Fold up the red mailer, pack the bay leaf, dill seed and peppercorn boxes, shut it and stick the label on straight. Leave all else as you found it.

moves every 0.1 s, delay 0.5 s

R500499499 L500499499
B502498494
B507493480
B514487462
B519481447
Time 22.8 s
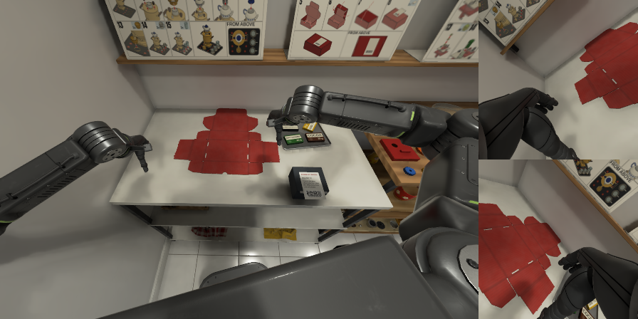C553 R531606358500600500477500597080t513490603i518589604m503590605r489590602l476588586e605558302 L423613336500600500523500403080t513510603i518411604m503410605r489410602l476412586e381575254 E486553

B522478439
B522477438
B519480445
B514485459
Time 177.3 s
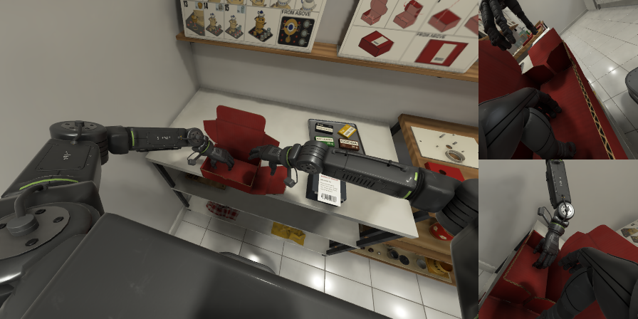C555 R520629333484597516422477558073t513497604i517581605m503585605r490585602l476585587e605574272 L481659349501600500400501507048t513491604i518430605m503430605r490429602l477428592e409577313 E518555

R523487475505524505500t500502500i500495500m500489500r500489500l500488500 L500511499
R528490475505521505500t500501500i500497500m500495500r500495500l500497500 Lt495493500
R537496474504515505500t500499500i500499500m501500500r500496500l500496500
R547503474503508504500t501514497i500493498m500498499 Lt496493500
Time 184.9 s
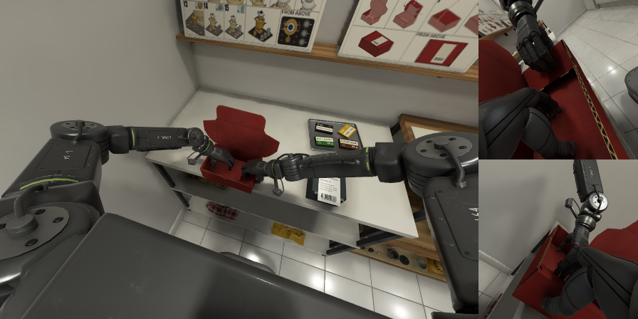C555 R512650331487599506412485545036t514516604i517563605m503565605r490564602l477562592e583559291 L481659349501600500400501507048t514491604i518430605m503430605r490429602l477428592e410577314 E518555

R504508496496491499500t500505499i500496500m500497500l500497500
R503507497495492501500t500504499i500495499m500496499r500499500l500497500e492501503
R502505498496494501500t500504499i500494499m500496500l500497500e496503502
R502504498497497502500t500505499i500493499r500499500 Lm501500500
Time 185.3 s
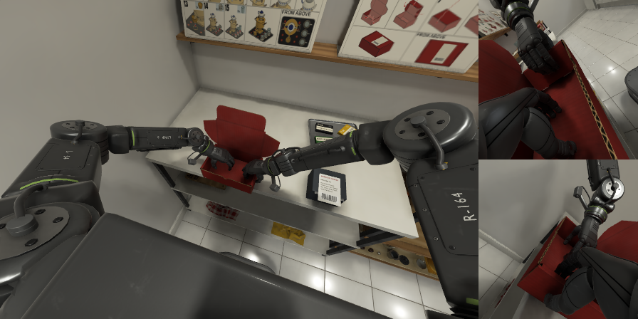C555 R514652331498600501411498545027t513520604i517559605m503561605r490562602l477559592e574552295 L481659349501600500400501507048t514491604i518430605m503430605r490429602l477428592e410577314 E518555

R502504498499499503500t500506499i500493499m500496500r500498500 Lt497495501
R502503497502500508500t501507498i500492498m500496499
R503503497505500514500t501507498i500491498m500495499
R503502497507500518500t501508498r500498500 Lt497496501
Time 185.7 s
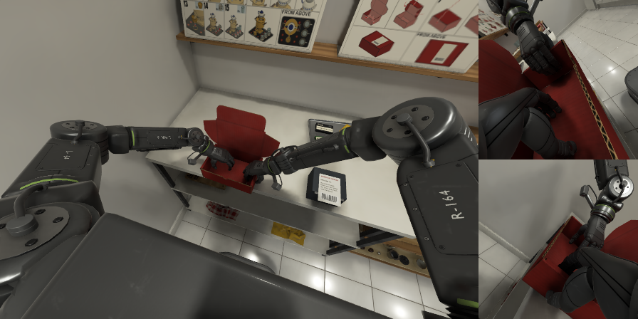C555 R514654330498600497408499538022t513525603i517558605m503559605r490561602l476556592e571552295 L481659349501600500400501507048t514490604i518430605m503430605r490429602l477428592e410577313 E518555

R504502497508500520500t501509497i500491498
R504501498508500520500t501512497i500490498m501495499r500498499l501498500
R504501499507500519500t502512496i500489497m501494498r500498499 Lt496495500
R503501499505500514500t502513496i500488497
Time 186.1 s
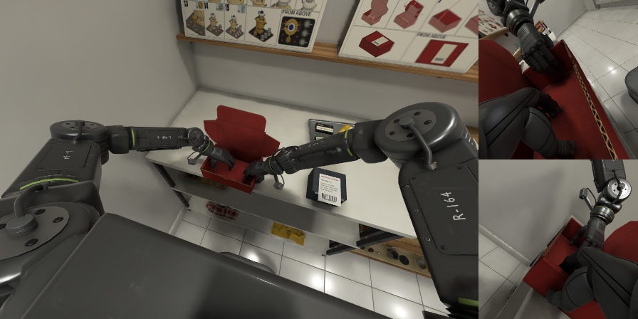C555 R514654330492600498407493537020t513526603i517558605m503559605r490560602l476555592e576555294 L482658349501600500400501507048t514490604i518430605m504430605r490429602l477428592e410576313 E518555

Rt503514496i500487497m500493498
Rt503515495i500487496l501496499 Lt497494500
hold
R500501500501501502500t503517494i500485495m500492497
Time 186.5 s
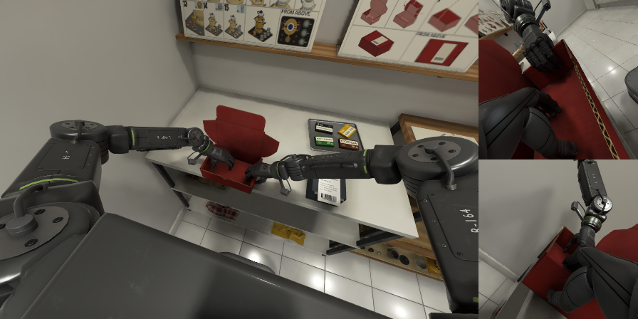C555 R514654330472596506411472535018t512527603i517557605m504557605r490558602l476556592e588568286 L481658349501600500400500507049t514492605i518430605m504430605r490429602l477428592e409576313 E518555

hold
Rt503519493i499485495r500498500
Rt503520492i499484494
R500501500500500499500t503521491m500491496
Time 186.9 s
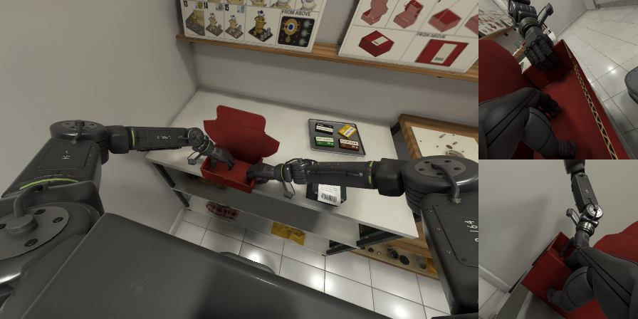C555 R515654330466594508413465534017t512527603i518556606m503557606r490558602l476557592e591572283 L481658349501600500400501507048t514491604i518430605m504430605r490429602l477428592e410576314 E518555

R498501500497500493500t504520492r500497500
R497502501494500486500t503515495i500486496m500493497r500498500
R496502501492501481500t503512497i500488497m501494498
R497503501491501478500t502510497i499490497
